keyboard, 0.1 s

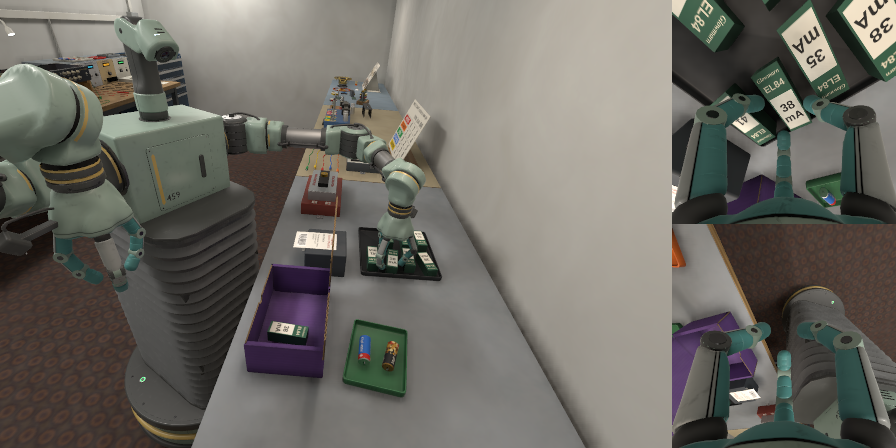R -309 338 365, 0 100 1, -68 0 74, 36, tips 0 -26 146, 22 13 147, -22 13 146. L 188 540 698, 0 100 0, 98 0 -18, 51, tips 0 34 147, 29 -17 146, -29 -17 147. Base. Camera 576, 4 53 85, 100 -7 0

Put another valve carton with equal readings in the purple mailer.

L> f2
